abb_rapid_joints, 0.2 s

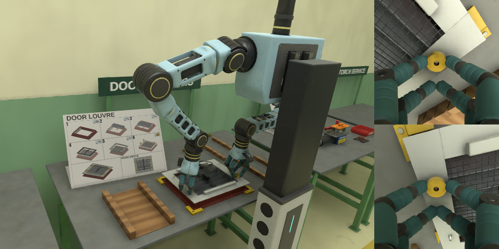R joints 10 12 -93 102 5 -90 17, 123 36 59, 7 -2 -100, 25 97 0, 19, tips 19 -17 130, 19 17 130, -19 6 127, -19 -6 127. L joints 18 79 -100 127 7 -52 42, 130 306 60, 6 6 -100, -70 71 0, 18, tips 19 17 131, 19 -18 131, -19 -8 128, -19 7 128. Torso joints 893. Base. Camera -606 924 685, 73 -59 -35, -60 -79 9
T_ROB_R: MoveAbsJ [9.9,12.1,-92.7,101.6,5.2,-90.1,17.2], vmax, fine, tool0;
T_ROB_R: g_MoveTo 18.5;
T_ROB_R: Set_thumb [18.7,-17.5,130.5];
T_ROB_R: Set_index [18.6,17.3,130.5];
T_ROB_R: Set_middle [-18.6,5.8,127.1];
T_ROB_R: Set_ring [-18.6,-5.8,127.1];
T_ROB_L: MoveAbsJ [18.4,78.6,-100.0,127.1,6.9,-51.7,41.8], vmax, fine, tool0;
T_ROB_L: g_MoveTo 18.5;
T_ROB_L: Set_thumb [18.8,17.0,131.1];
T_ROB_L: Set_index [18.6,-17.7,131.0];
T_ROB_L: Set_middle [-18.6,-8.4,127.9];
T_ROB_L: Set_ring [-18.6,7.1,127.8];
Set_torso [892.9];
Set_base [0.0,0.0,0.0];

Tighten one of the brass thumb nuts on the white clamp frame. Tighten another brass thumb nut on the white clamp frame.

T_ROB_R: MoveAbsJ [-0.2,11.7,-83.4,101.6,-2.1,-93.3,43.3], vmax, fine, tool0;
T_ROB_R: g_MoveTo 3.6;
T_ROB_R: Set_thumb [18.6,-5.1,126.2];
T_ROB_R: Set_index [18.6,-0.2,123.5];
T_ROB_R: Set_middle [-18.6,-1.7,123.6];
T_ROB_R: Set_ring [-18.6,1.7,123.6];
T_ROB_L: MoveAbsJ [22.4,78.3,-104.4,126.9,5.0,-48.8,5.0], vmax, fine, tool0;
T_ROB_L: g_MoveTo 3.5;
T_ROB_L: Set_thumb [18.7,10.2,128.9];
T_ROB_L: Set_index [18.6,-8.2,127.9];
T_ROB_L: Set_middle [-18.6,-8.0,127.7];
T_ROB_L: Set_ring [-18.6,6.9,127.5];
